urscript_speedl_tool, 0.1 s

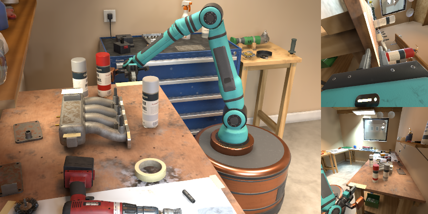R -126 734 1825, 13 0 -99, 0 -100 0, 22. Base. Camera 1614, 1 44 90, 100 -2 0

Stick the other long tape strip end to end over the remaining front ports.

speedl(in_tool([-0.002, 0.000, 0.005, 0.00, 0.00, 0.00]), a=5)
rq_move(204)
set_base([0.000, 0.000, 0.00])
